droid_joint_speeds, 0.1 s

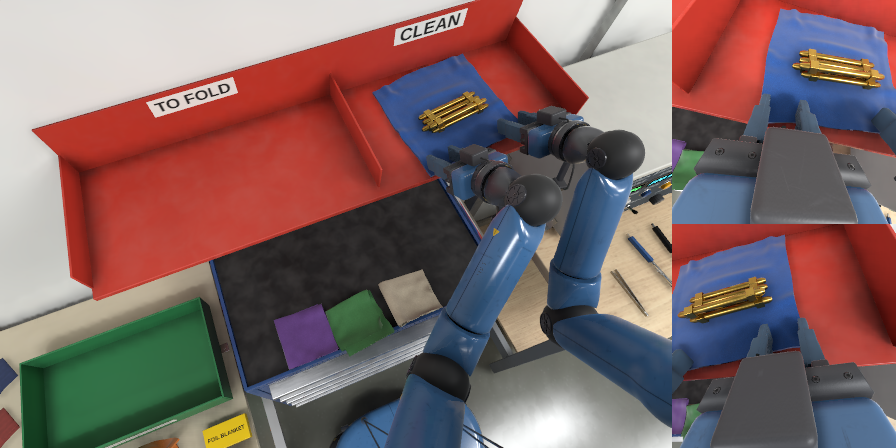R joints 21 22 125 18 -93 -12, 613 -343 351, 83 2 -56, 3 -100 0, 38. L joints -51 40 93 -42 -92 37, 591 -172 351, 82 6 -57, 8 -100 0, 38. Torso joints 845. Base. Camera 244 177 991, 42 -15 -90, -38 -93 -2

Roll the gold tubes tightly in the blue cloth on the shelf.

[-0.06, -0.01, 0.01, -0.05, 0.00, 0.03, 0.63, -0.01, 0.03, -0.07, 0.00, 0.02, 0.03, 0.63, 0.000, 0.000, 0.000, 0.00]
